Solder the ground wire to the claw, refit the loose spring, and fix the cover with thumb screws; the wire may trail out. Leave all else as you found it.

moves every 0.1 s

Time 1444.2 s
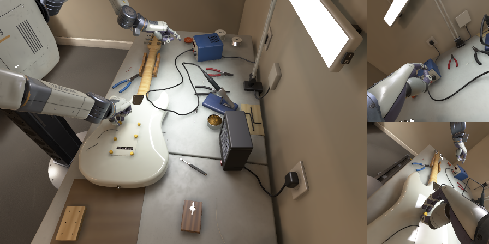C552 R438658376500600503519497598011t516525625i524552625m506551625r490540566l479539559e410546308 L482645485536593509410537479000t533422594i529390621m505460564r490463559l478463554e400573538

Rt500516497i499498499m499497498r500500497l500500498
Rt500517496i499496498m499496498l501500497
Rt500516496r500500497l501501497
Rm500496498r500500497l501501497
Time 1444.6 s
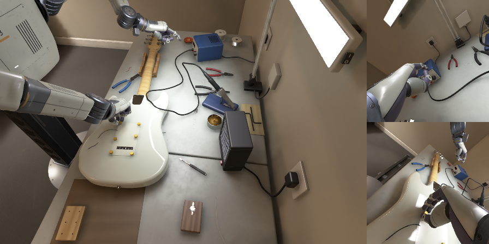C552 R438658375500600503520497598005t516529624i523549623m506549624r490540562l479539556e410546308 L482645484536593509410537479000t533422594i529390621m505460564r490463559l478463554e400573538

R500500501r500500497
Rm500497499r500500497l500500498
Rr500501497l500500498
Rl500500498
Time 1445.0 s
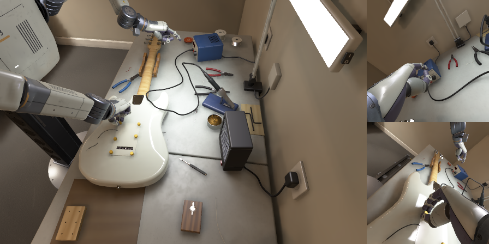C552 R438658375500600503519497598005t516530624i522549623m506549624r490540559l479540553e410546308 L482645485536593509410537479000t533422594i529390621m505460564r490463559l478463554e400573538

Rt499512496
Rt500505499m500498499
R501500503500498500500t500499500m500501500r500499501l500500501
R501500504501497500500t500498500i500503500m500503500
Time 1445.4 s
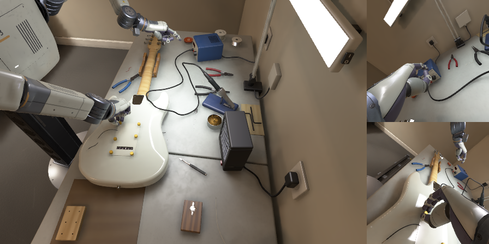C552 R438658375500600503519497598006t517528625i522549623m506549624r491541558l479540552e410546308 L482645485536593509410537479000t533422594i529390621m505460564r490463559l478463554e400573538

Rt500497499i500505500m500505500
R500500502500498500500
R500500501500499500500
Rt500501500
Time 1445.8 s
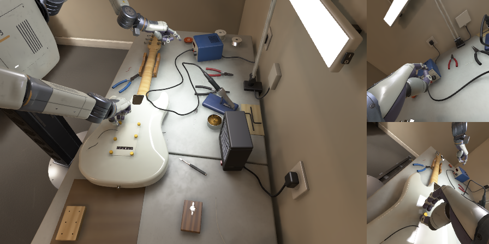C552 R438658376500600503516497599016t517523624i522554623m506554624r491540559l479540553e410547309 L482645485536593509410537479000t533422594i529390621m505460564r490463559l478463554e400573538

hold
Rt500502500
hold
Rt499503500
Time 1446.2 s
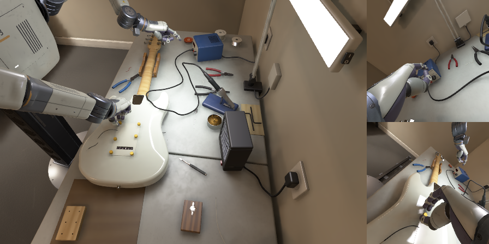C552 R438658376500600504516496599016t517523624i522554623m506554624r491540559l479540553e410547309 L482645485536593509410537479000t533422594i529390621m505460564r490463559l478463554e400573538

Rt498503500i501502503m500498502r499500507l500499506
R499501501500499500500
R499501502500498500500i501499502m500496501l500500505
R499501502500497500500i500495500
